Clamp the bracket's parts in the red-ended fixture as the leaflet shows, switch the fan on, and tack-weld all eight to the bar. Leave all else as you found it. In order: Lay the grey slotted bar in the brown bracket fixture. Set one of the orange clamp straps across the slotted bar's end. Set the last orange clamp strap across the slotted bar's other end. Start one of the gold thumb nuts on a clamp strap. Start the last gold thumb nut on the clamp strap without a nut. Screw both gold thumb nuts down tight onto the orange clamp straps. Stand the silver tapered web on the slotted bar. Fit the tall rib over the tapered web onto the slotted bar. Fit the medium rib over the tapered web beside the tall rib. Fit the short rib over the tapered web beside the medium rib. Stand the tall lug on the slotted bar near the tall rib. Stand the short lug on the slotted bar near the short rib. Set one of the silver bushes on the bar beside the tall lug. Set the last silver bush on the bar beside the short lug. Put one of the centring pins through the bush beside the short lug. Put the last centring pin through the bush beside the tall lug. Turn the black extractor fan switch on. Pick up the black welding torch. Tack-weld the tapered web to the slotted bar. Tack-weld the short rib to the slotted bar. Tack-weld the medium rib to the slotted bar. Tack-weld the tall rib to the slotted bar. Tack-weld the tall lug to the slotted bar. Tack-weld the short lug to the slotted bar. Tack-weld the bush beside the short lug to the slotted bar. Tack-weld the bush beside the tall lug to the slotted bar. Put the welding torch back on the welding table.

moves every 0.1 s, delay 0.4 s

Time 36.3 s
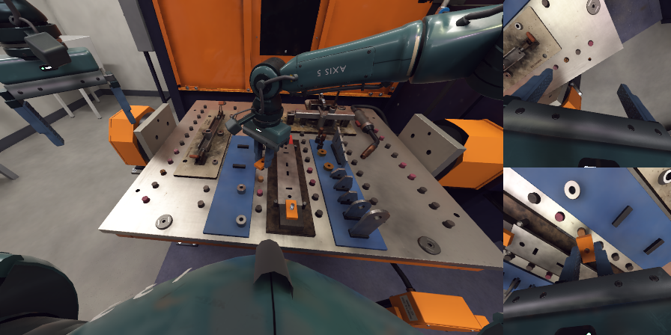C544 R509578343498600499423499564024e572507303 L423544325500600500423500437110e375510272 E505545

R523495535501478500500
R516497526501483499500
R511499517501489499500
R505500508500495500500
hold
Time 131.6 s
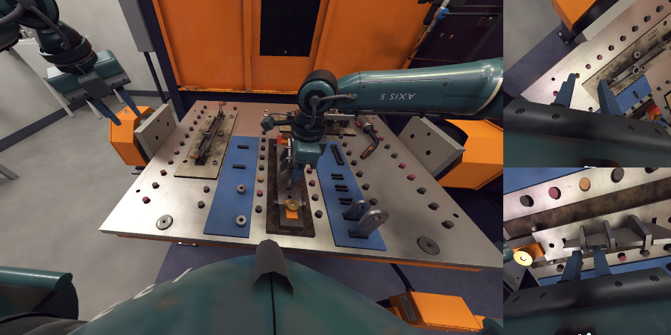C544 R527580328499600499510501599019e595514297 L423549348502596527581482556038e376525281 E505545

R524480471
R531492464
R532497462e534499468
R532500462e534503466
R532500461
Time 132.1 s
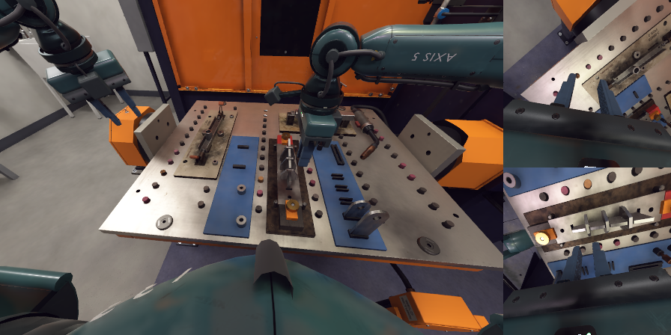C544 R533562322499600500510500600019e601508290 L423549348502596527581482556038e376525281 E505545

R532500462
R530500464
R524500471
R517501479
R509501489
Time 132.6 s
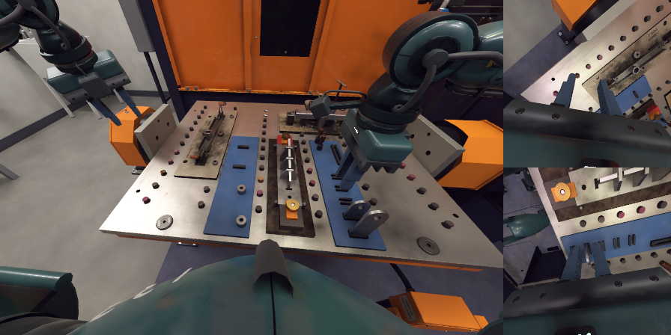C544 R548562304499600500510500600019e619511272 L423549348502596527581482556038e376525281 E505545

R503500496
hold
R500500500
R500501500
R502507501500500501500
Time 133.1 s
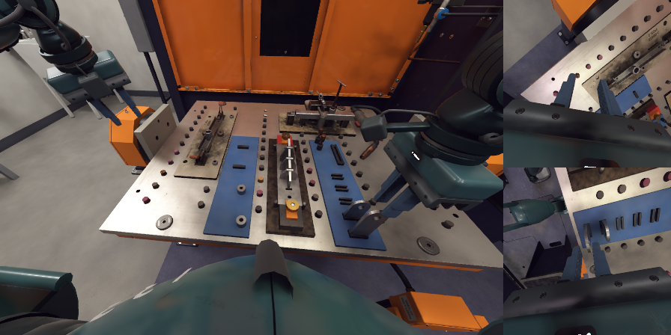C544 R557562292500600500510500600019e626515261 L423549348502596527581482556038e376525281 E505545

R504512502
R504516501
R502517500
R500516500
R500513500
R500508500
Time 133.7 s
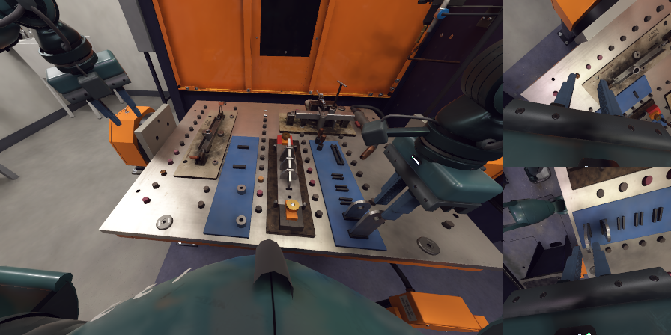C544 R558565293499600500510500600019e627517261 L423549348502596527581482556038e376525281 E505545

hold
R500500500501499500500
R500500500501499500481
R500500500500500500500
hold
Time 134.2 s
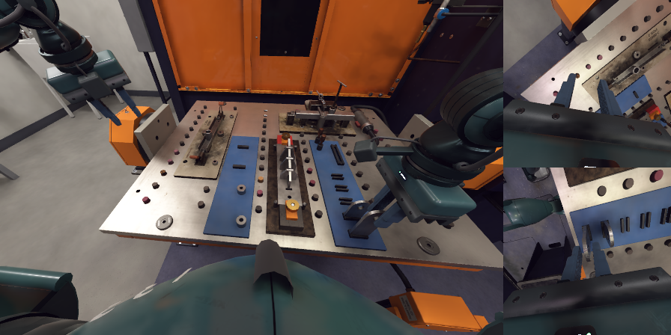C544 R559571293499600500510501599019e627520261 L423549348502596527581482556038e376525281 E505545

hold
hold
hold
R500499500
R500493500e499495499
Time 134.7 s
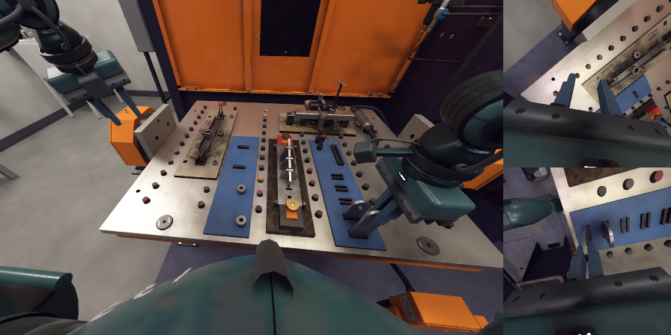C544 R559571293499600500510500600006e627520261 L423549348502596527581482556038e376525281 E505545

R500485500e498491498
R500476500e498489498
R499468502e496487500
R494463512e491482509
R489462524
R483470537
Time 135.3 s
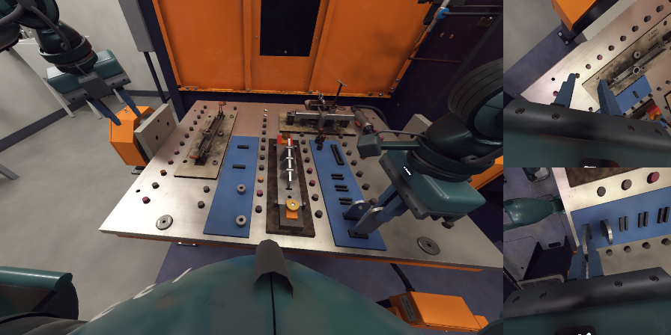C544 R559564293499600500510500600006e627517260 L423549348502596527581482556038e376525281 E505545

R478481545
R476487549
R476488549501501500500e468485533
R476487549e465486531
R476487550e463490530
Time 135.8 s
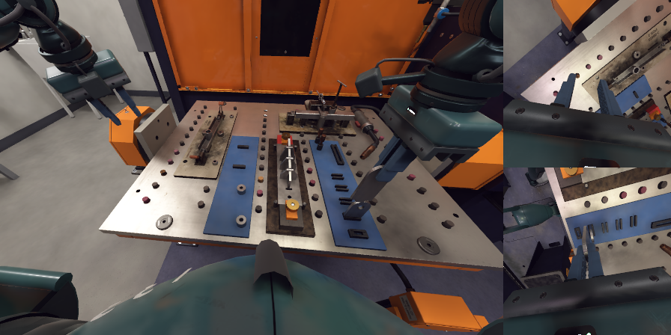C544 R552550307499600499509501600006e618507271 L423549348502596527581482556038e376525281 E505545

R477488550e461493529
R477488550
R477487550
R477490549501500499500
R479503543
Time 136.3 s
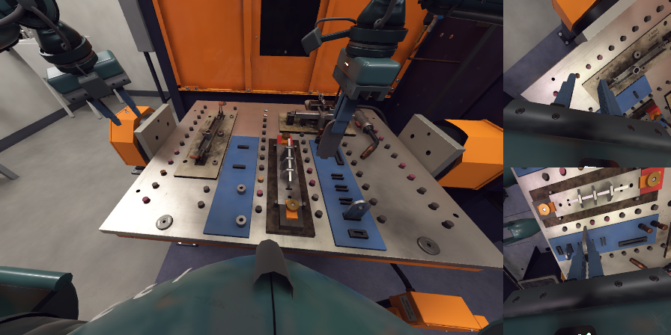C545 R539543332499600499510501599006e599501288 L423549348502596527581482556038e376525281 E505545

R484521534
R492539521
R498549508
R501544501
R501532500
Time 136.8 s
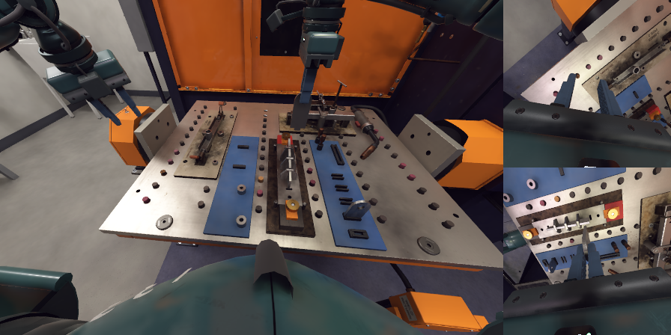C544 R528543355499600499510501599006e577503300 L423549348502596527581482556038e376525281 E505545

R501517500
hold
hold
hold
R499500500
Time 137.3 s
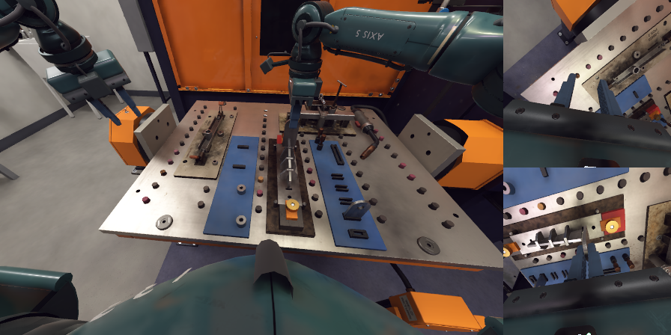C545 R527562357499600500510500599006e580511303 L423549348502596527581482556038e376525281 E505545

R498501498
R497502497
R498503497
R498503498
R498503498
R498503498e501499499
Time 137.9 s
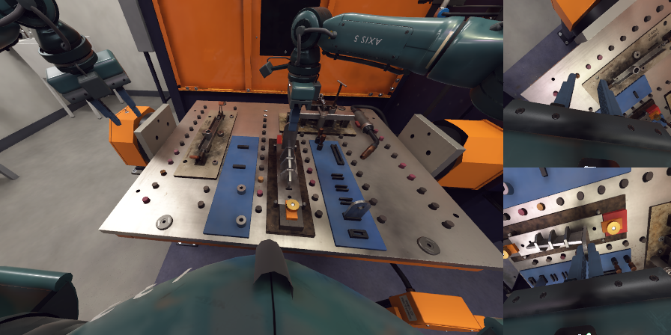C544 R526562356499600500510500599006e580512303 L423549348502596527581482556038e376525281 E505545

R499504499e502499498
R500504500e502501499
R500505500e501502500
R500505500e502501499
R500504500
